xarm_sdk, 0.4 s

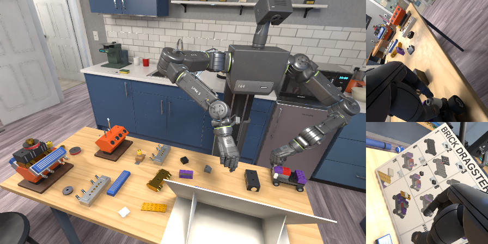R 563 -181 1042, 0 0 -100, 94 34 0, 18, tips 13 18 105, 13 60 105, 6 36 62, -9 34 55, -18 33 50. L 406 89 909, 21 -6 -98, 13 99 -3, 5, tips 13 -26 104, 14 -49 105, 6 -38 53, -9 -35 47, -18 -35 43. Base. Camera 1057 -343 1508, -86 -2 -51, -4 100 4
right.set_servo_cartesian([563.5, -181.2, 1041.7, -179.9, -0.2, 110.1])
right.set_gripper_position(186)
right.move_thumb(13.2, 18.2, 105.0)
right.move_index(12.7, 60.4, 105.5)
right.move_middle(5.6, 36.5, 62.4)
right.move_ring(-8.6, 33.8, 55.4)
right.move_little(-18.1, 32.7, 49.9)
left.set_servo_cartesian([405.8, 89.4, 909.1, -178.0, 12.2, 173.2])
left.set_gripper_position(48)
left.move_thumb(12.9, -26.3, 103.9)
left.move_index(13.9, -49.4, 105.1)
left.move_middle(5.6, -37.6, 53.1)
left.move_ring(-8.6, -35.3, 46.9)
left.move_little(-18.2, -34.9, 42.9)
base.move(0.0, 0.0, 0.0)

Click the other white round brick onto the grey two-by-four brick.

right.set_servo_cartesian([563.6, -181.3, 1041.6, -179.9, -0.2, 110.1])
right.set_gripper_position(187)
right.move_thumb(13.0, 18.1, 105.0)
right.move_middle(5.6, 36.3, 62.2)
right.move_ring(-8.6, 33.9, 55.6)
right.move_little(-17.4, 32.8, 49.1)
left.set_servo_cartesian([406.9, 89.3, 905.6, -178.0, 12.2, 173.2])
left.set_gripper_position(0)
left.move_thumb(14.5, -37.4, 100.3)
left.move_index(14.8, -39.1, 101.7)
left.move_middle(5.6, -37.1, 53.7)
left.move_ring(-8.8, -35.1, 47.0)
left.move_little(-17.8, -34.9, 42.9)
base.move(0.0, -0.1, 0.0)
